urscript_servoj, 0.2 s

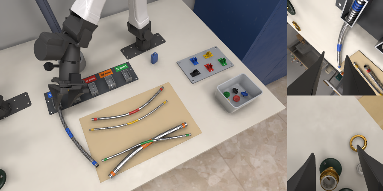R joints -26 -7 117 61 68 101, 356 -332 127, 29 27 -92, 80 -59 8, 75. L joints 75 3 127 7 116 74, 200 -95 69, 57 -49 -66, 5 82 -57, 37. Camera 600 -25 637, -44 26 -86, 53 85 -1
servoj([-0.4619, -0.1228, 2.0428, 1.0684, 1.1880, 1.7563]) # right
rq_move(0) # right
servoj([1.3154, 0.0478, 2.2228, 0.1176, 2.0184, 1.2857]) # left
rq_move(128) # left

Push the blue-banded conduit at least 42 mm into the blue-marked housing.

servoj([1.2527, -0.0740, 2.2050, 0.2318, 1.9778, 1.2362]) # left
rq_move(51) # left
